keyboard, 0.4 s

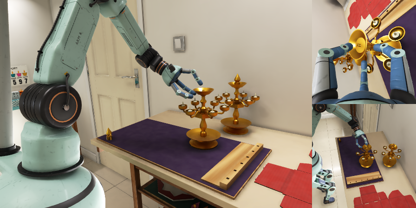R 147 174 860, 76 58 -30, -53 82 21, 56, tips 0 -39 146, 30 18 147, -29 17 147. Base. Camera 418, -1 25 97, 100 6 0

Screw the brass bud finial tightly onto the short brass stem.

> a21 r37 w5 q1 j3 z18
